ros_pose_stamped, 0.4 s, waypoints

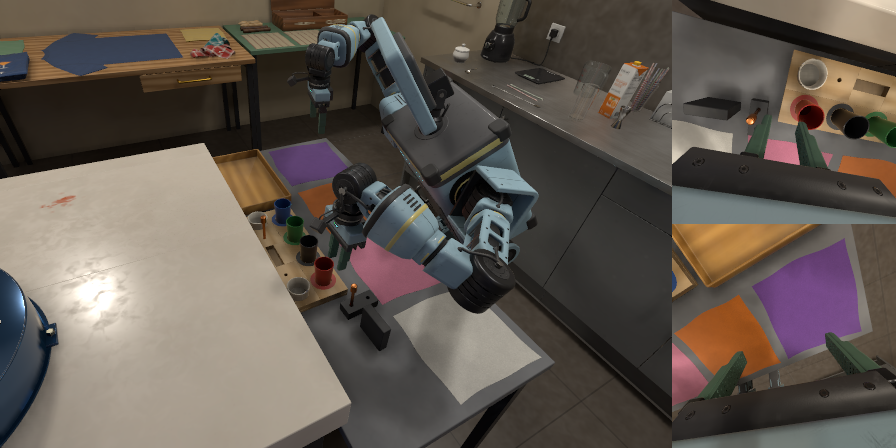R 419 -271 1007, 0 0 -100, 0 -100 0, 110. L 506 307 948, 11 3 -99, 23 -97 0, 34. Base. Camera 726 918 1604, -25 -72 -65, -96 27 7
right_pose: {position: {x: 0.4186, y: -0.2706, z: 1.0074}, orientation: {x: -1.000, y: 0.000, z: 0.000, w: 0.001}}
right_gripper: {position: 0.1100}
left_pose: {position: {x: 0.5056, y: 0.3072, z: 0.9484}, orientation: {x: -0.992, y: -0.116, z: -0.054, w: 0.007}}
left_gripper: {position: 0.0341}
base: {forward: 0.0000, left: 0.0000, turn_left: 0.000}

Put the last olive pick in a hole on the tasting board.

right_pose: {position: {x: 0.4186, y: -0.2707, z: 1.0073}, orientation: {x: -1.000, y: 0.000, z: 0.000, w: 0.000}}
left_pose: {position: {x: 0.4800, y: 0.3495, z: 0.9402}, orientation: {x: -0.992, y: -0.116, z: -0.052, w: 0.009}}
left_gripper: {position: 0.0371}
base: {forward: 0.0001, left: -0.0001, turn_left: 0.000}
